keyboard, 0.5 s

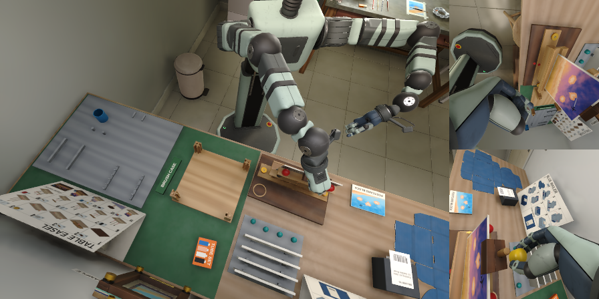R 296 634 190, 10 96 24, 41 18 -89, 18, tips 13 23 104, 20 53 105, 5 54 105, -9 36 47. L 483 679 380, -87 2 -49, 11 -97 -23, 0, tips 18 -37 68, 14 -40 105, 5 -37 63, -8 -34 56. Base. Camera 962, 3 91 42, 100 -3 0

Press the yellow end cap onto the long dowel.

R> d11 w4 x15
